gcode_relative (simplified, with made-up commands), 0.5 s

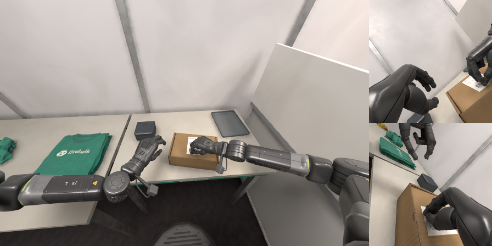R 439 -84 104, 26 34 -90, 55 72 43, 0, tips 15 48 122, 24 52 126, 6 51 125, -10 43 56, -22 42 51. L 418 72 191, 64 -32 -70, -62 32 -72, 20, tips 15 -29 124, 24 -64 126, 6 -64 125, -10 -41 66, -21 -39 60. Base. Camera 78 -7 645, 73 -6 -68, -8 -100 0

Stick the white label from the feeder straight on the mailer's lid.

T1 G91 G1 X53.0 Y5.2 Z1.3
T2 G91 G1 X1.4 Y2.5 Z0.5 A0.3 B0.3 C-0.1 S19.9
